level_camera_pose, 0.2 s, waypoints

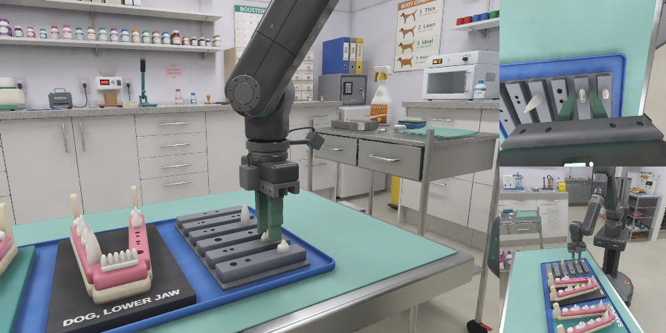R 28 220 524, 0 100 0, 45 0 -89, 28. Base. Camera 269, 0 21 98, 100 2 0
R507555381500600500545500411028 B500500500

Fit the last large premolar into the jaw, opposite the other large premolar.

R507556381500600500545500411028
